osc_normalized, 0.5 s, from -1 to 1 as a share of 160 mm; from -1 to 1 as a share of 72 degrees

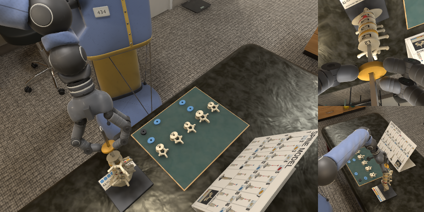R 775 -212 996, 44 4 -90, 13 99 10, 32, tips 0 -29 159, 15 26 160, -15 24 159. Base. Camera 1097 -186 1551, -56 23 -79, 41 91 -3

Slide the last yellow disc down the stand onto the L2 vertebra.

[-0.001, -0.001, -0.303, 0.002, -0.001, -0.003, 0.78, 0.000, -0.008, 0.001, 0.000, 0.000, 0.000, 0.000, 0.000, 0.000, 0.000, 0.000, 0.000]
